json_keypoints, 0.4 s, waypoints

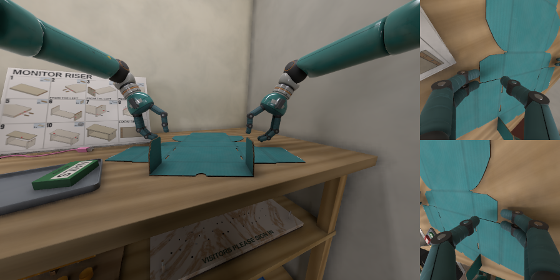R 675 -192 44, 2 49 -87, -5 -87 -49, 36, tips 0 -27 146, 12 26 147, -12 26 146. L 699 157 48, 1 -50 -86, -8 -86 50, 36, tips 0 27 146, 12 -26 146, -12 -26 147. Base. Head -3 13. Camera 188 -4 136, 97 -5 -23, -5 -100 0
{"right": {"points": [672.7, -251.2, 148.7, 676.7, -167.6, 58.1, 674.0, -216.6, 30.4], "thumb": [0.0, -27.0, 145.7], "index": [11.5, 26.4, 146.8], "middle": [-11.5, 26.4, 146.5]}, "left": {"points": [698.2, 217.6, 151.8, 696.9, 133.3, 62.0, 701.3, 181.6, 34.1], "thumb": [0.0, 27.1, 145.6], "index": [11.5, -25.5, 146.4], "middle": [-11.5, -26.4, 146.8]}, "base": [0.0, 0.0, 0.000], "head": [-0.047, 0.229]}

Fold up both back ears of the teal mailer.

{"right": {"points": [669.4, -247.7, 126.2, 674.1, -163.9, 35.8, 671.0, -213.4, 7.7], "thumb": [0.0, -27.3, 145.8], "index": [11.5, 26.7, 146.7], "middle": [-11.5, 26.5, 146.4]}, "left": {"points": [696.3, 218.6, 129.4, 695.9, 134.6, 39.2, 700.0, 183.3, 11.4], "thumb": [0.0, 26.6, 145.2], "index": [11.5, -26.0, 147.0], "middle": [-11.5, -26.9, 146.7]}, "base": [-0.1, 0.3, 0.000]}
